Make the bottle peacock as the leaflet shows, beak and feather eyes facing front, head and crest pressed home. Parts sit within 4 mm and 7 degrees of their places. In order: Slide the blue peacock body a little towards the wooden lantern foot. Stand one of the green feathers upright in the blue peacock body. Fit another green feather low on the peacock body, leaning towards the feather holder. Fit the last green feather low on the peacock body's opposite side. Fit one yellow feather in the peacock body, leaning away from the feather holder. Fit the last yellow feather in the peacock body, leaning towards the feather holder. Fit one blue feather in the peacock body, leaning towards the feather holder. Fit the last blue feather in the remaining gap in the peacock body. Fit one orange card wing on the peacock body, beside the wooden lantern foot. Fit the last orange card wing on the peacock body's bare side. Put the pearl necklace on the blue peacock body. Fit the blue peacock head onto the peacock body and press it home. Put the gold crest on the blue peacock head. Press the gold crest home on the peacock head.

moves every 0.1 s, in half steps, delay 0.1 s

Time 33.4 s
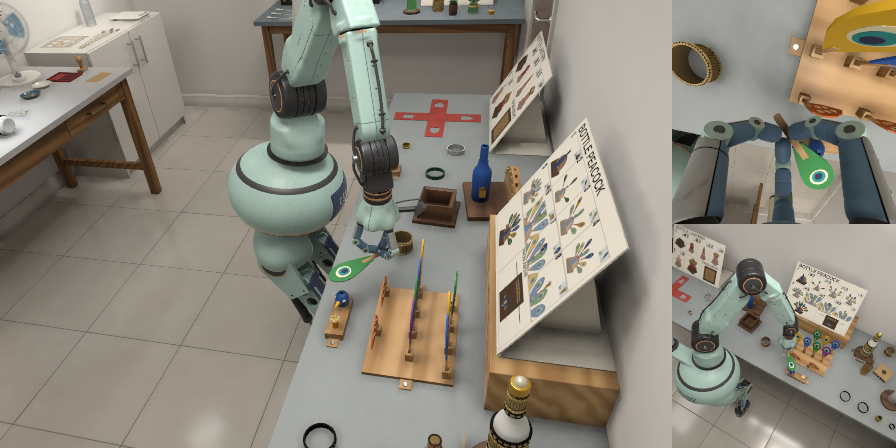C536 R507694481500600501445501417008t500488631i512507633m491504631e496558524

R451510404498534500500
R455514405498534500500
R457516403498534500500
R461518403500534502500
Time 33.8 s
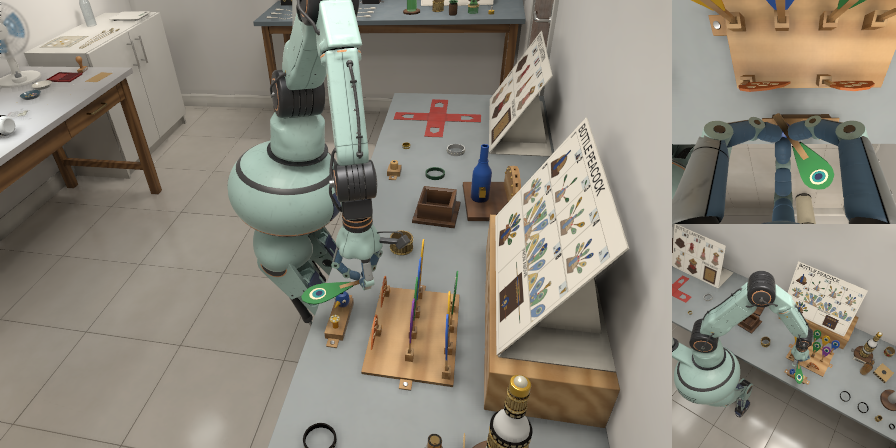C536 R497696461500600501425501433008t500488631i512507633m491504631e490566512

R463520403500534502500
R465526401498536500500
R469530403498534500500
R471532403498532500500
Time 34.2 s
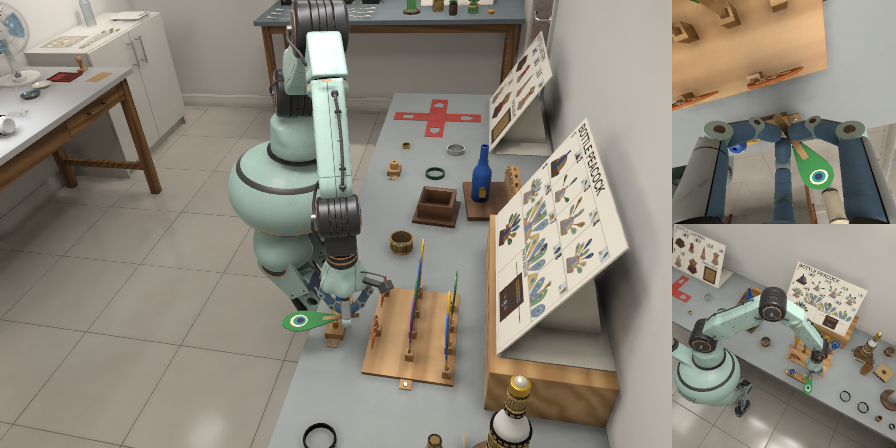C536 R490701442500600501412501452008t500488631i512507633m491504631e487575502

R475534403498528500500
R481532415498518502500
R484528429498508502500
R490520448
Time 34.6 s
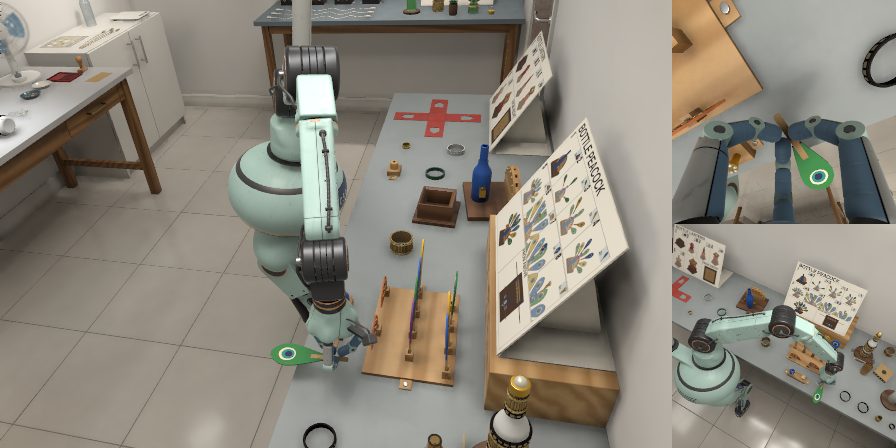C536 R484708422500600501404500471008t500488631i512507633m491504631e482592491

R493514466
R497508482
hold
R502500500498500500500
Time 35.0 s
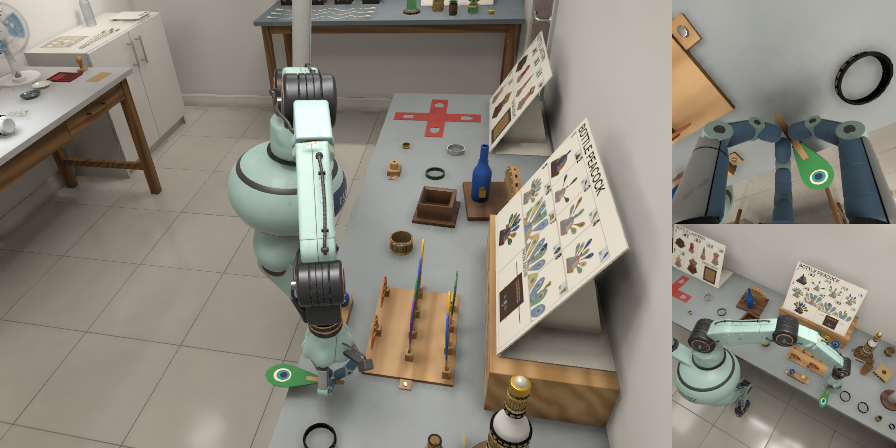C536 R482711414499600501404500472008t500488631i512507633m491504631e480601487

hold
hold
R500512500
R502526498
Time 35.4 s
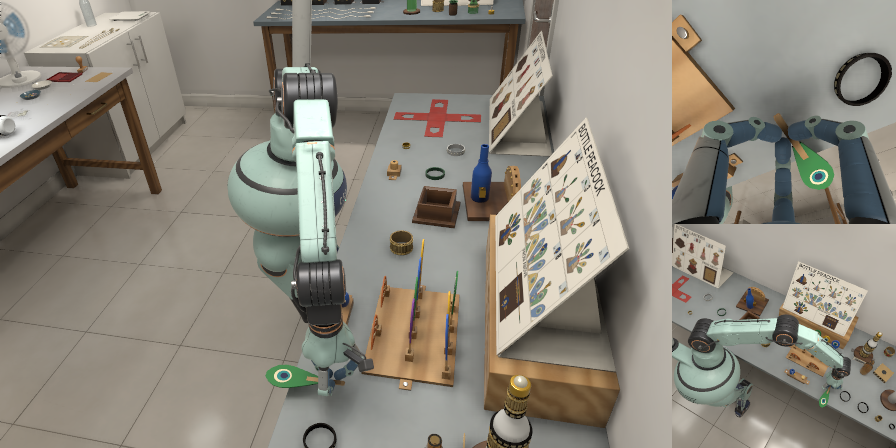C536 R482711414500600500404499472008t500488631i512507633m491504631e481601487

R504532498
R504528498
R500524500
R500520500
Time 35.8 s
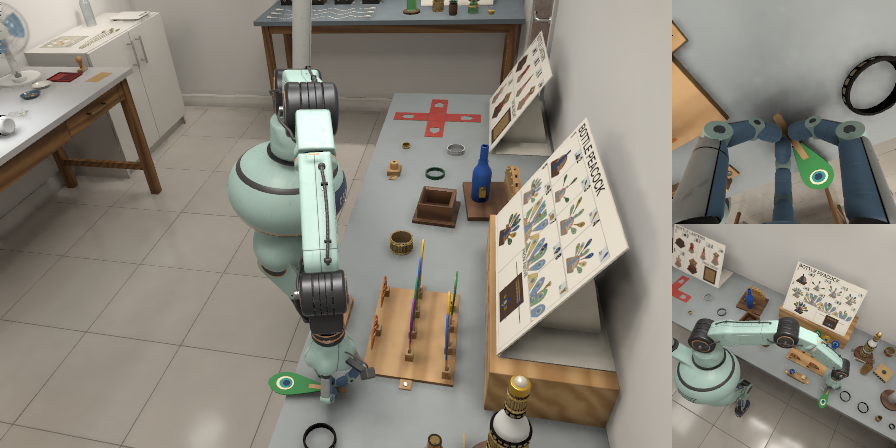C536 R483717414499600500404499472008t500488631i512507633m491504631e481605486

hold
R500504500
Rt500499500i497498497m499502500
Rt500494501i502501499m494505502
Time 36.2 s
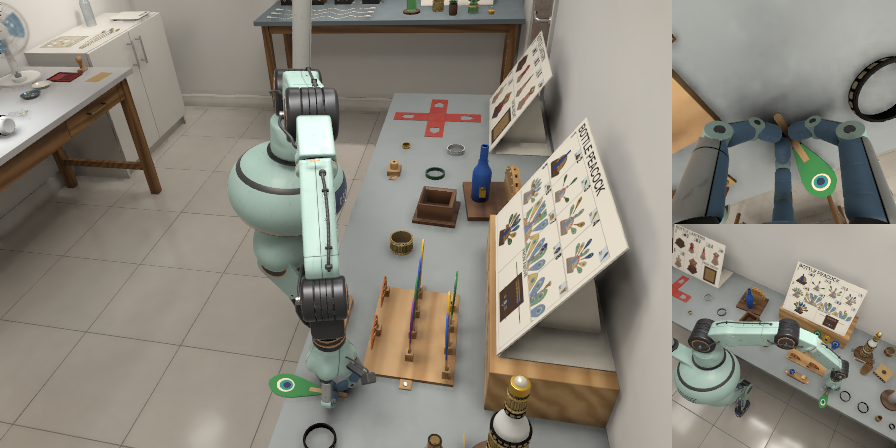C536 R483719414499600500404499472007t500489631i512507633m491503630e481606485

Rt500491502i506503500m491507502
Rt500492501i507504501m491506502
Ri505503501m495503501
hold
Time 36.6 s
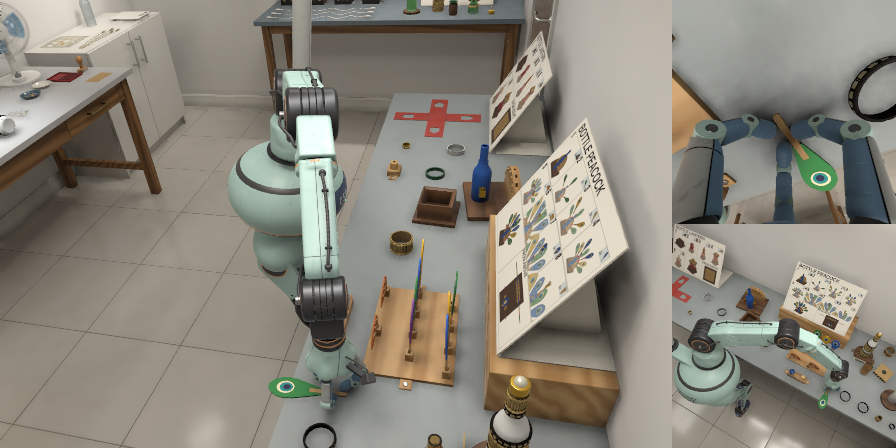C536 R483719414499600500404499472022t500480633i516509633m484509632e481606485

hold
R500496500
R500480500
R500464500
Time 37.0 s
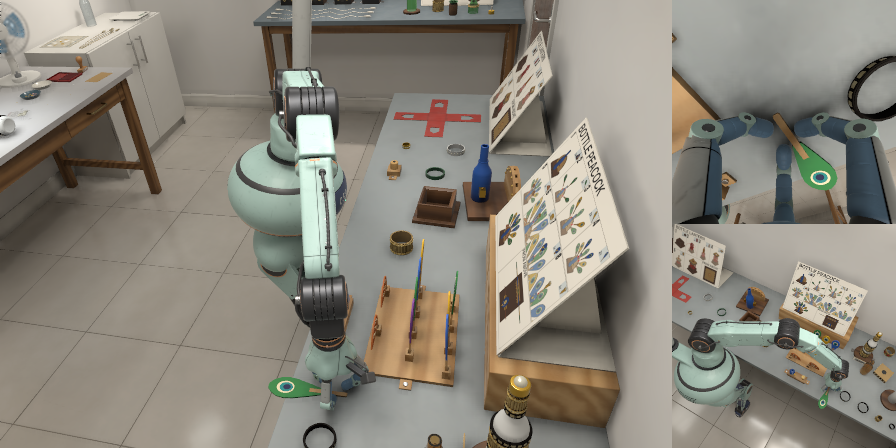C536 R483719414500600500404499472026t500479632i518511633m482510633e481606485

R500456500
R500456500
R500472500
hold
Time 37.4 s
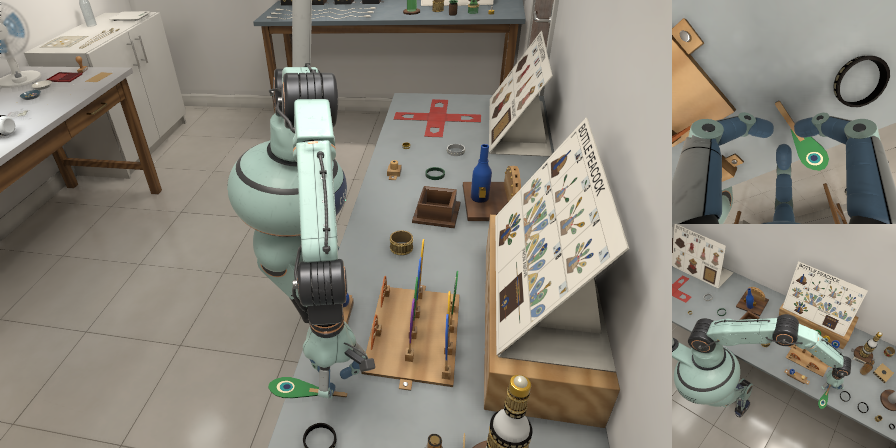C536 R483709414500600500404499472026t500479632i518511633m482510633e481600487

hold
R500488500
R500476502
R500470502
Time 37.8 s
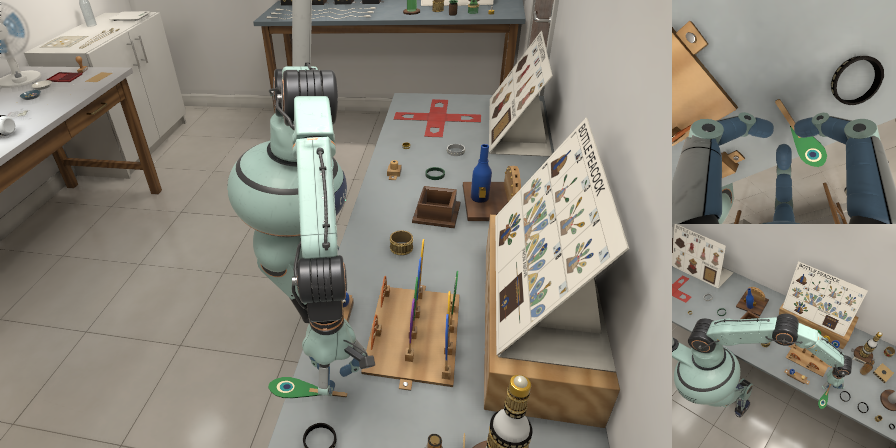C536 R483708413500600500404499472027t500479632i518511633m482510633e481599488

R500472500
R500484500
hold
hold
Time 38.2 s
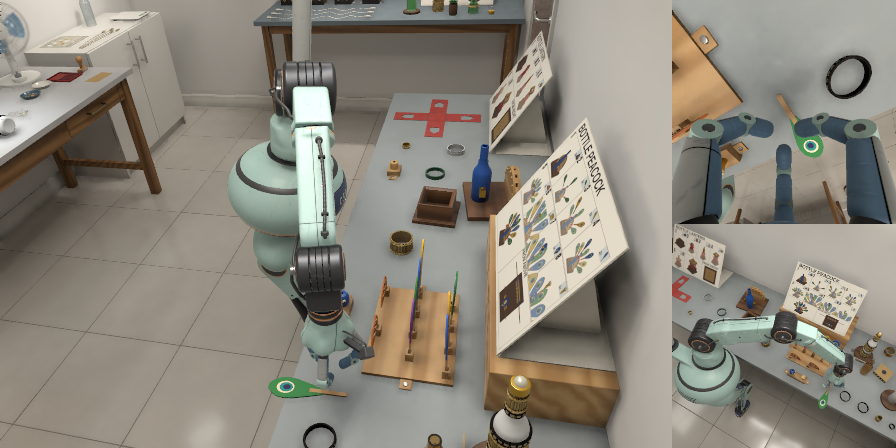C536 R483703414500600500404499472027t500479632i518511633m482510633e481596489

hold
Rt500493506i506504506m494504506
Rt500478513i522513514m477513514
Rt500456515i537522515m462522515
Rt500454508i543525507m456525507
Rt500467501i529517500m471517500
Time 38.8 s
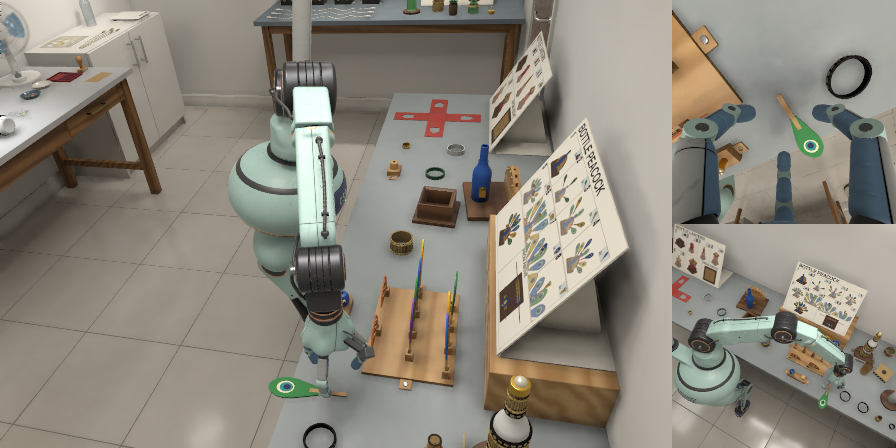C536 R483703414500600500404499472092t500446648i546527649m454527649e481596489

Rt500480497i518510497m483510497
hold
Ri504502499
Rt500499500
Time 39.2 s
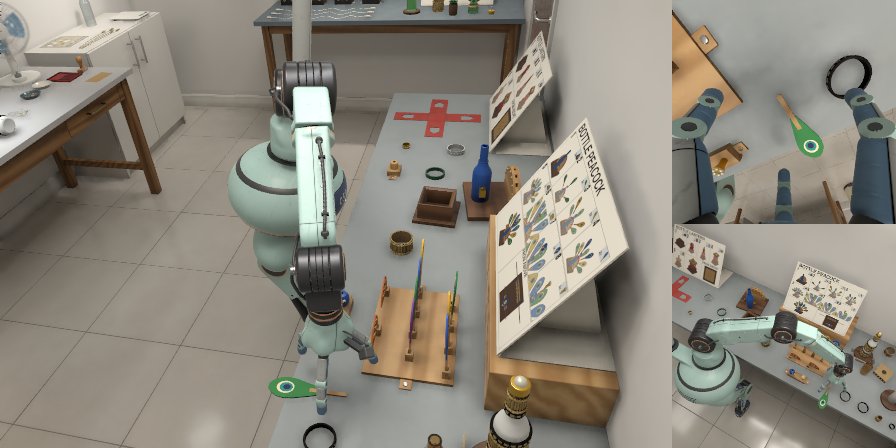C536 R483703414500600500404499472142t500418646i571541647m430541646e481596489

hold
R498500500t500506501i495497500m506497500
R488500502500502498500t500513500i490494500m511494500
R478500505498504494500t500512500i490494500m510494500
R472500507494506488500t500509500i491495500m510494500
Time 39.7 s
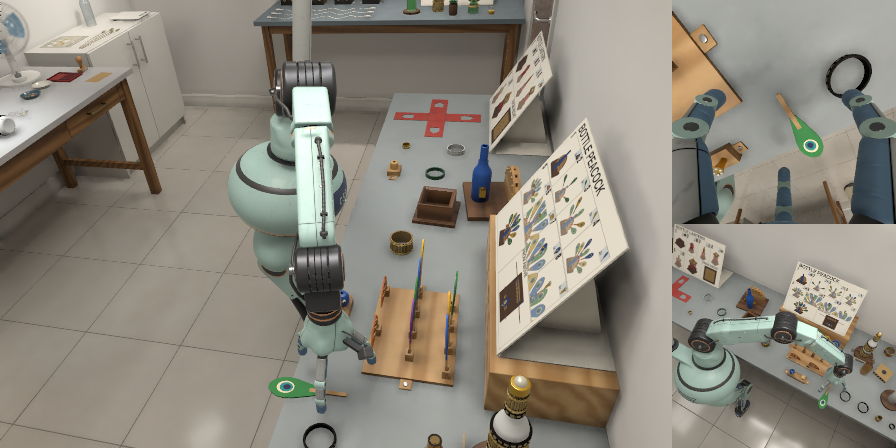C536 R481703414501600500404500473129t500427647i563537647m438536647e479595489

R472502509491510482500t500506500i491495500m510494500
R472504509489512476500t500505500i491495500m510494500
R468504511489514472500t500505500i491495500m510494500
R462504511489516470500t500506500i491495500m510494500
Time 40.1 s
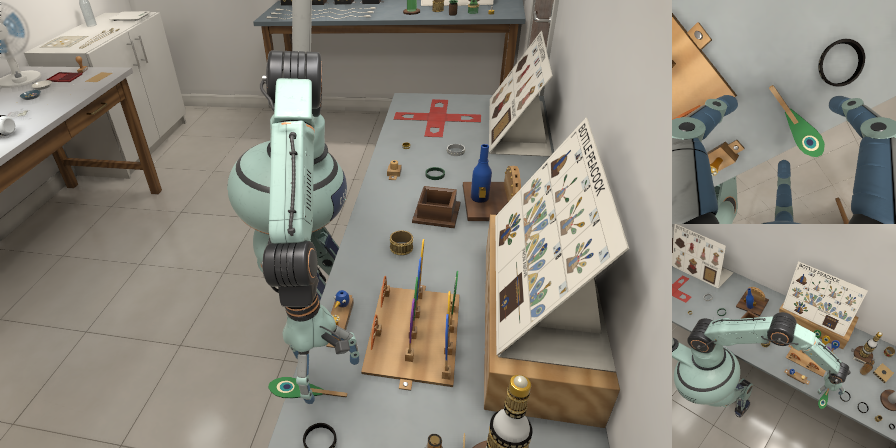C536 R475704416515599492403513479106t500436647i553530647m450529647e471589491

R460504511489516470500t500508500i491494500m510494500
R460506511489516468500t500508500i490494500m510494500
R460510511491516468500t500509500i490494500m510494500
R462512511491514468500t500508500i490494500m510494500
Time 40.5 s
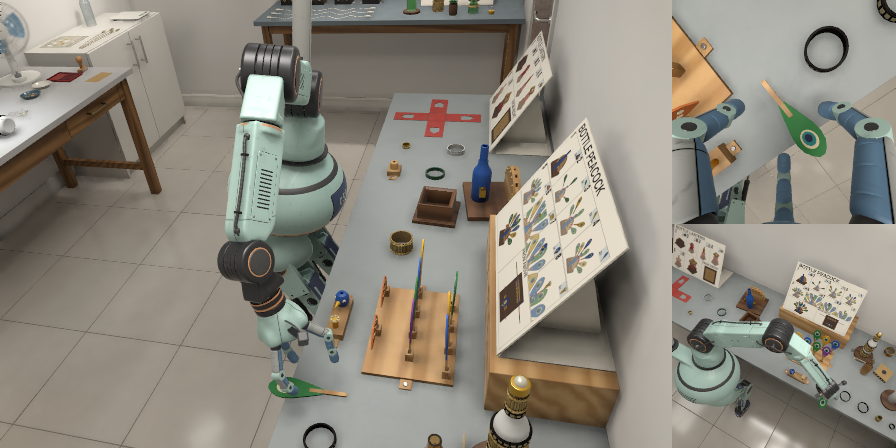C536 R467705418536592481407534489082t500445647i542524647m461522647e460588492

R464512511491514466500t500508500i489494500m511494500
R464512511493514466500t500511500i489494500m511494500
R466514509493512466500t500512500i489494500m511494500
R468516509493512466500t500512500i489494500m505497500
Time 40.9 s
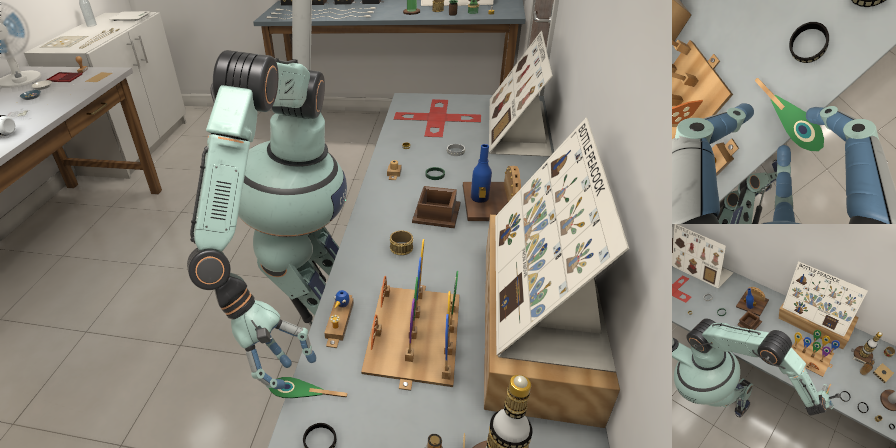C536 R461707420552581472415553495059t500455647i531518647m472516647e451591491

R468518507495512464500t500513500i495497500m505497500
R470518507495510464500t500513499i496497499
R472518509495510466500t500503499i495497499m505497499
R474520509497510466500t500504498i491495497m508495497
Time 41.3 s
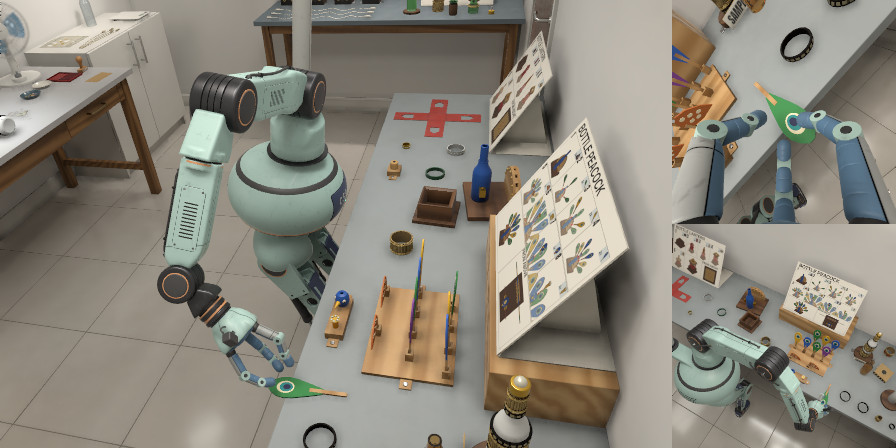C536 R454710421570561463434575499034t500473647i521512647m480512647e436604490

R476522507497508464500t500502499i499499499m501499499
R478522505497508464500t500506499i497498498m503498498
R480522505497508464500t500505499i497499498m503498498
R482522507497506462500
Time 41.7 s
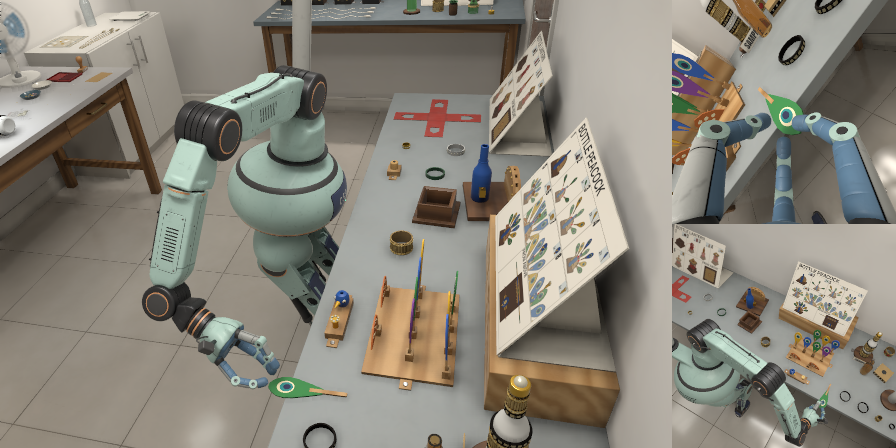C536 R449713423580543458453588501026t500476645i517509645m484509645e429615490

R484522508499504464500t500498501i503502502m497502502
R486522506499504464500t500500501i500500501m499501501
R488518504499504464500t500499502i505503503m494504503
R490518504499502468500t500500501
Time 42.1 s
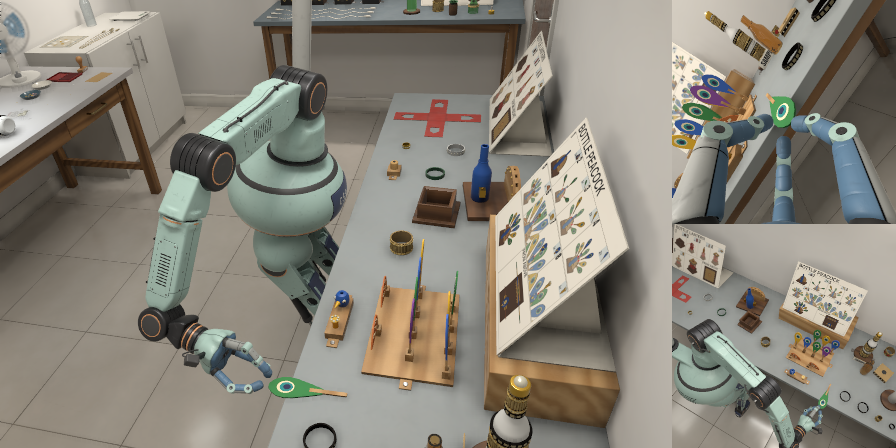C536 R446717424587520455478598501024t500477646i516509645m484509645e423633492

R492516502499502474500i504502501m496502501
R492516502499502482500
R492516502500502488500
R494510502
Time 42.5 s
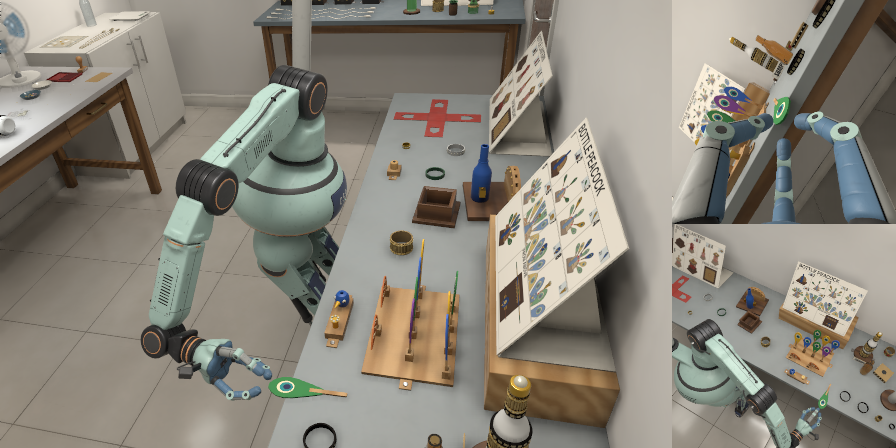C536 R444720425588502453498600501030t500477647i520511647m480511646e421649494

R498502500500500498500
hold
R500500500
hold
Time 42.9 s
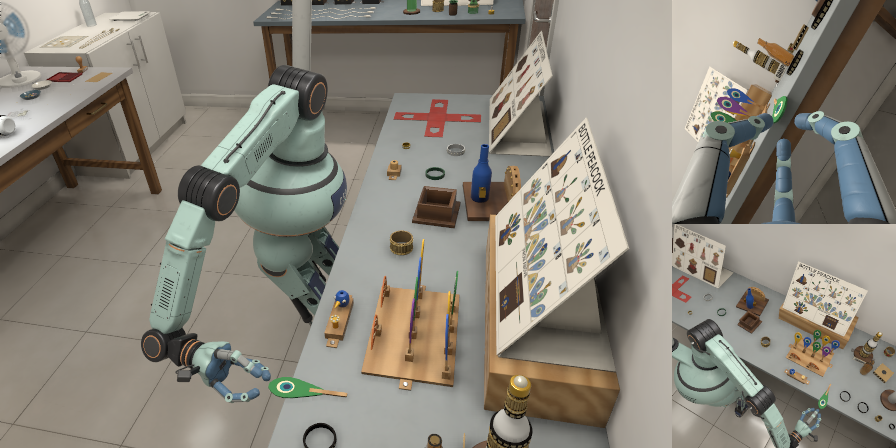C536 R443721425588500453501600501030t500477647i520512646m480511646e421652495

R504498500
R508496498
R516500492
R524506487
R531506481
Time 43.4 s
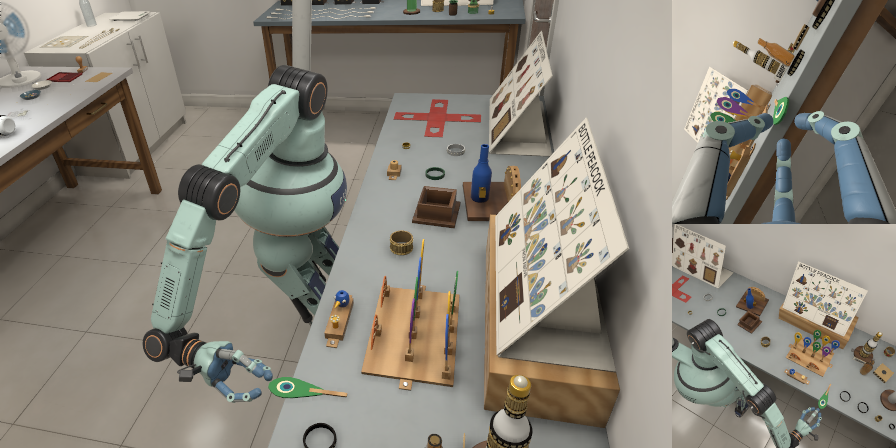C536 R445721424588500453501600501030t500477647i520512646m480511646e422651495

R533504481
R528502485
R520500489
R512500494
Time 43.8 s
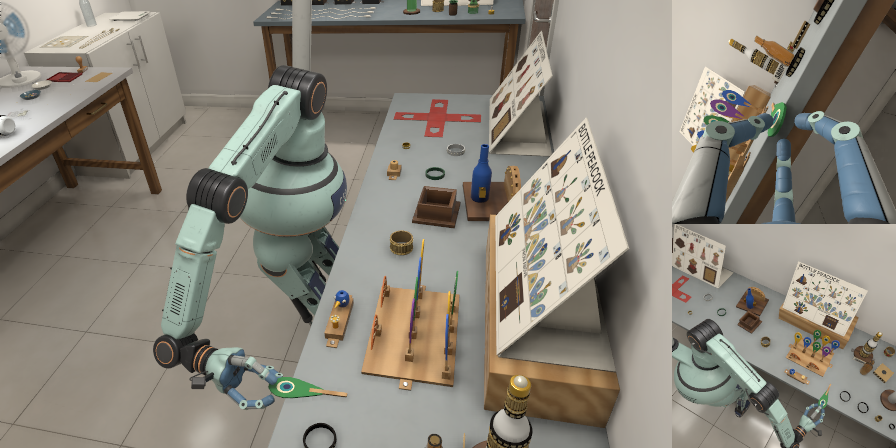C536 R452722420588500453501600501030t500477647i520512646m480511646e426653493

R504500498
hold
hold
R498494502t500503500i497498500m503498500
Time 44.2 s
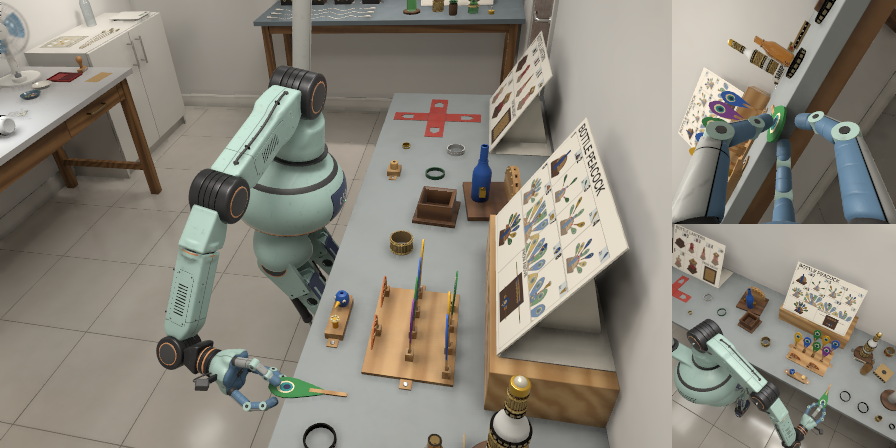C536 R453722419588500453501600501030t500477647i520512646m480511646e427652492

R498488502t500505498i494497498m506497498
Rt500504500i497498500m504498500
Rt500504500i497498500m503498500
R500500500t500503501i498499501m502499501
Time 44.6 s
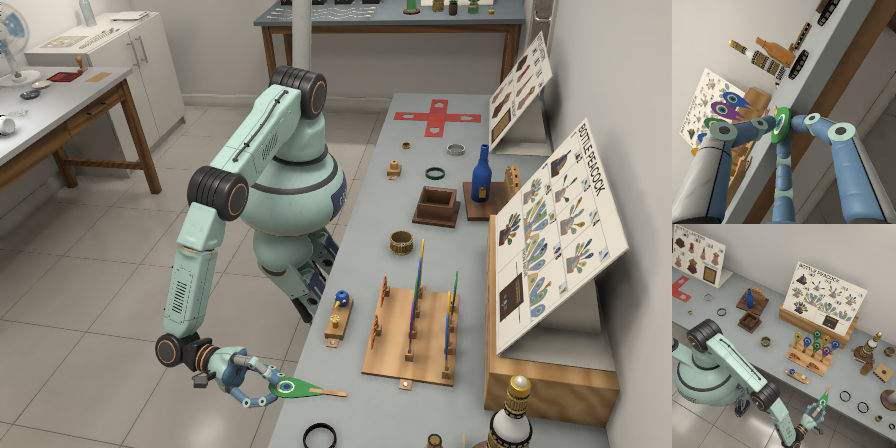C536 R453721420588500453501600501021t500482646i516509646m484509646e427650492

Rt500504500i497498500m503498500
Rt500504500i496498500m504498500
Rt500505500i496498500m504498500
Rt500504500i496498500m504498500
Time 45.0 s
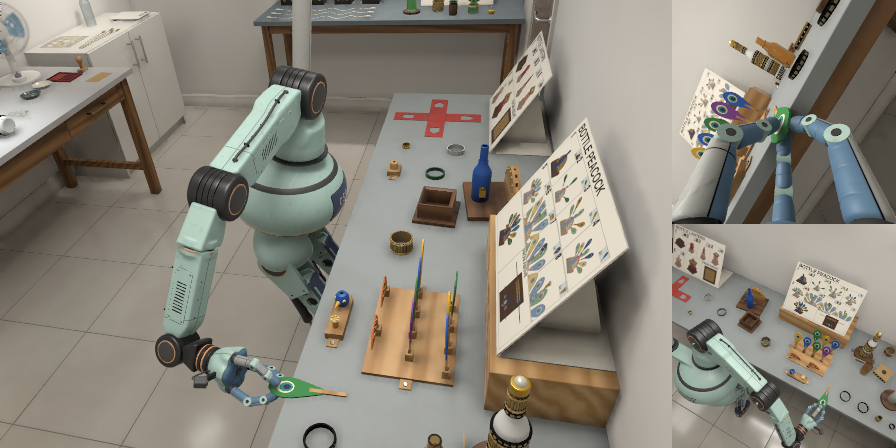C536 R453720420588500453501600501013t500486646i513507646m488507646e427651492

Rt500504500i496498500m504498500
Rt500505500i496497500m504497500
Rt500499500i496497500m504497500
Ri501500500m505497500
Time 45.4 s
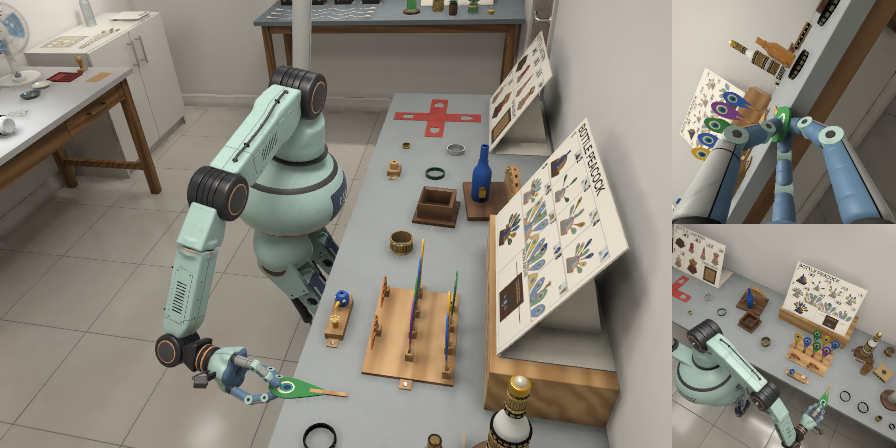C536 R453720420588500453501600501006t500490647i509506647m491506647e427651492

Rt500505498i497497498m504497498
Rt500515494i488492492m511493492
Rt500521488i478487484m519488484
Rt500523486i475484480m523485480
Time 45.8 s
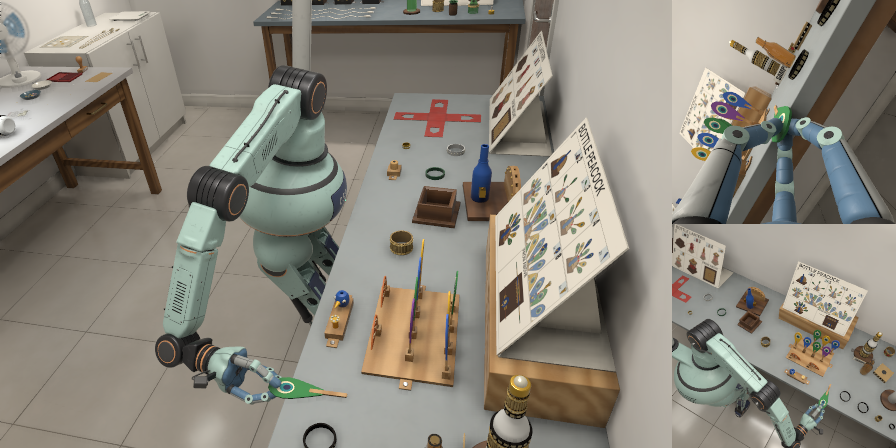C536 R453720420588500453501600501001t500491647i507505646m495505646e427651492

R500498500i476485480m522484481
R500486500m523485481
R500468500t500521487i477485481
R502446504498500502500
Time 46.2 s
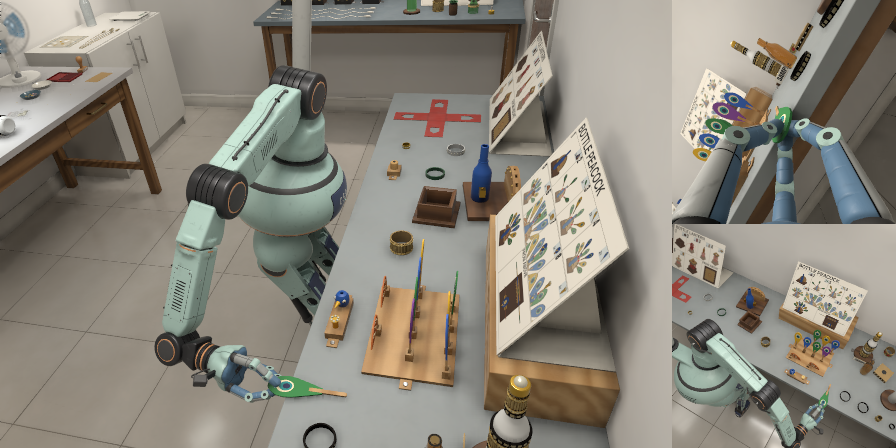C536 R453718420588500453501600501000t500492646i506505645m495505646e427649491

R506430510496500504500
R511428516492498512500
R515432522485496522500
R517442525481496527500
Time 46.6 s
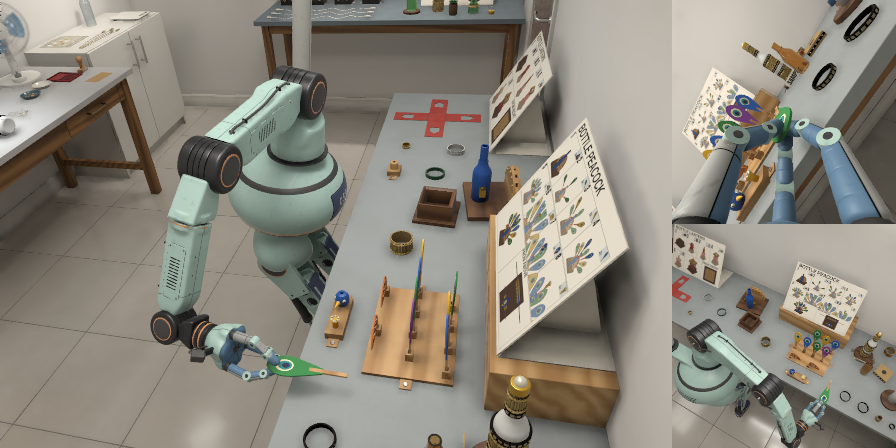C536 R455703423588505453492600495000t500492646i506505645m495505646e428626489

R519452527479494529500
R521458527477492529500
R523458529477492529500
R525458531479490529500
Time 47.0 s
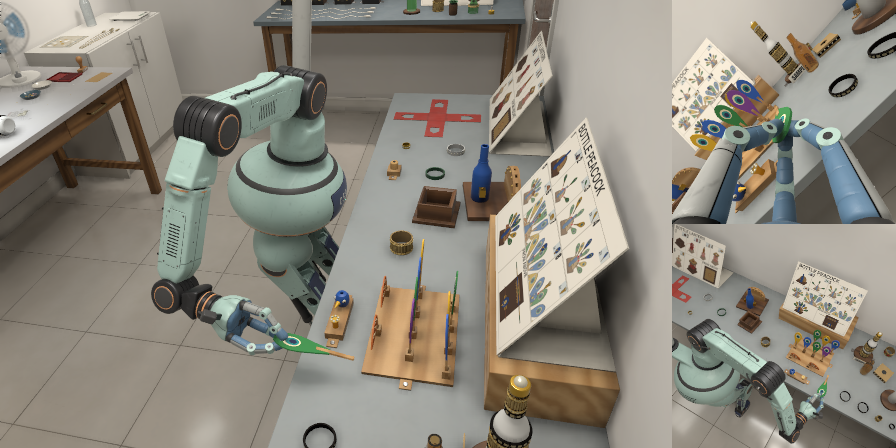C536 R459693429588517455471593478000t500492646i506505645m495505646e431607491

R527458533479490529500
R529458535477488529500
R533458539477486529500
R535458539479486529500
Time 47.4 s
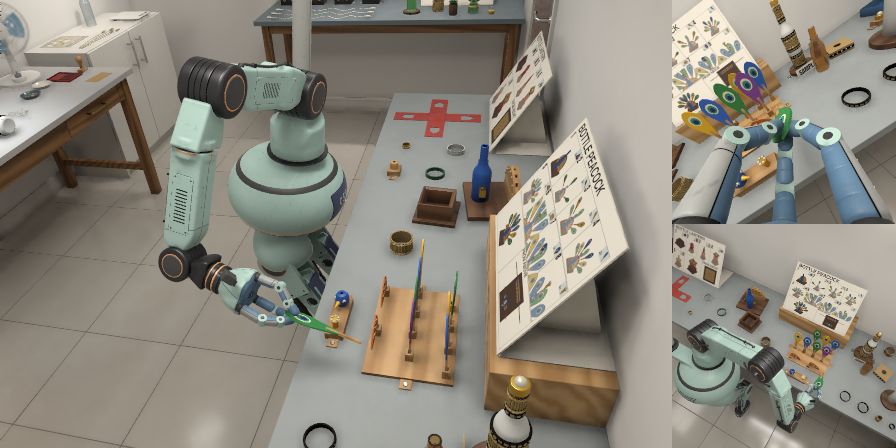C536 R465685436586528458455581463000t500492646i506505645m495505646e436593495

R535458539481486527500
R535458541479484527500
R537460543479484527500
R539460543481482527500
